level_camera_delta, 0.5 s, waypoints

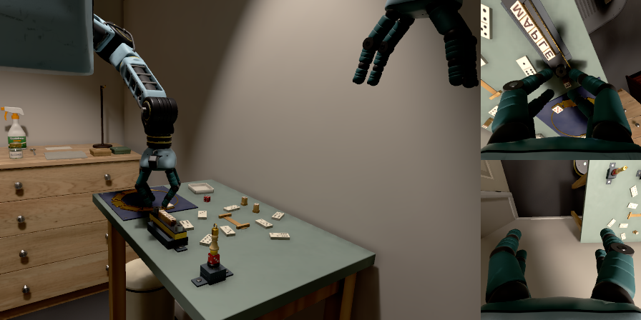R 229 -39 461, 0 100 0, -59 0 81, 112, tips 19 -66 131, 19 66 131, -19 66 131, -19 -66 131. L -190 272 794, 0 100 0, -100 0 -6, 22, tips 19 19 131, 19 -19 131, -19 -19 131, -19 19 131. Base. Camera 343, 1 20 98, 100 -6 0

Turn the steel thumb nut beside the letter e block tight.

R500500500500500500500 L484498486500345500501t500500500i500501500m500500500r500500500 B500500500
